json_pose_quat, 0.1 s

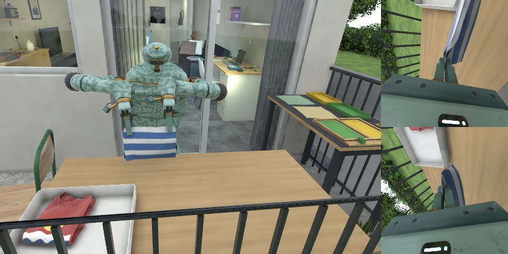R 664 -118 996, 66 17 -73, -74 -1 -67, 4. L 659 53 1008, 67 1 -74, -74 -1 -67, 5. Base. Camera 1575 12 1461, -89 13 -43, 12 99 4
{"right": {"position": [0.664, -0.118, 0.996], "rotation": [0.307, -0.683, 0.633, -0.197], "gripper": 0.004}, "left": {"position": [0.659, 0.053, 1.008], "rotation": [0.258, -0.663, 0.655, -0.252], "gripper": 0.005}, "base": [0.000, 0.000, 0.000]}

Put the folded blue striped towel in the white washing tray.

{"right": {"position": [0.664, -0.118, 0.997], "rotation": [0.307, -0.683, 0.633, -0.196], "gripper": 0.002}, "left": {"rotation": [0.258, -0.663, 0.656, -0.252], "gripper": 0.004}, "base": [0.007, -0.005, 0.000]}
